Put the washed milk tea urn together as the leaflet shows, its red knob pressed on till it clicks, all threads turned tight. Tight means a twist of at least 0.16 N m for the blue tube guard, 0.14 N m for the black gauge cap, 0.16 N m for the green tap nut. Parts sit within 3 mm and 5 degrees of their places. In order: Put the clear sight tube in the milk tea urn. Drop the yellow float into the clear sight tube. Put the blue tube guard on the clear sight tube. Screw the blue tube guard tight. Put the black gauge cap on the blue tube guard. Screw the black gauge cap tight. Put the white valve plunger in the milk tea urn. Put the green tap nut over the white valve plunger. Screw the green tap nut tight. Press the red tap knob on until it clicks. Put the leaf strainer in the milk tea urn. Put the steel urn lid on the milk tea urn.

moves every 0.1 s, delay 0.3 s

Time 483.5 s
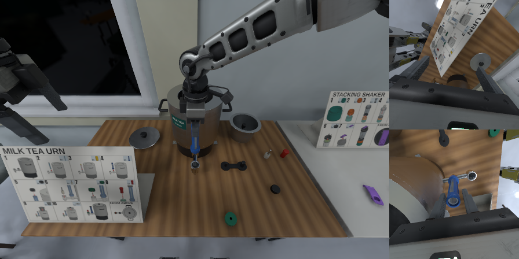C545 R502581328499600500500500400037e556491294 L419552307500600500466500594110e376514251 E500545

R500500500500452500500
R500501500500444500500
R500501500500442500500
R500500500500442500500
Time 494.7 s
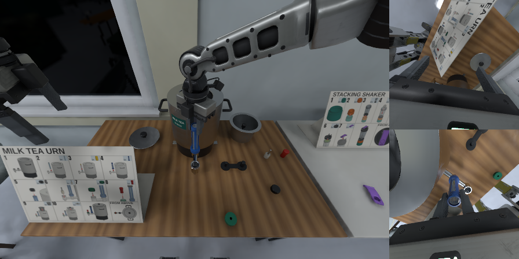C545 R502581329499600500562500422026e560497298 L419552307500600500466500594110e376514251 E500545

R501500500500531500500
R501500499500524500500
R500500499500513500500
hold
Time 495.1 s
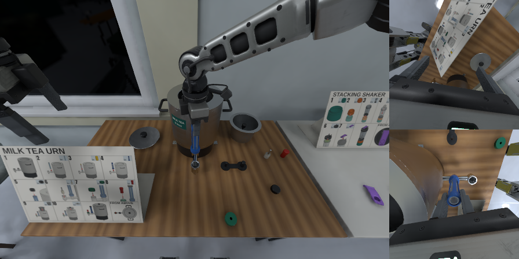C545 R502581329499600500517500401027e558494296 L419552307500600500466500594110e376514251 E500545

hold
R500500500500500500500
hold
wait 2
R500500499500500500513
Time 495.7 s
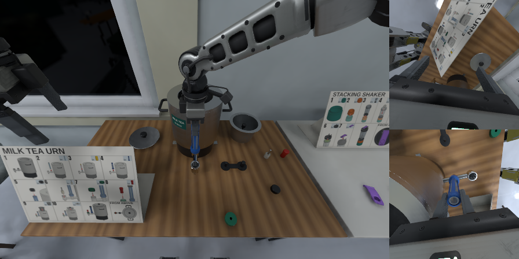C545 R502581329499600500501500400027e557493295 L419552307500600500466500594110e376514251 E500545

hold
hold
hold
R500498501
R500488501500501500500
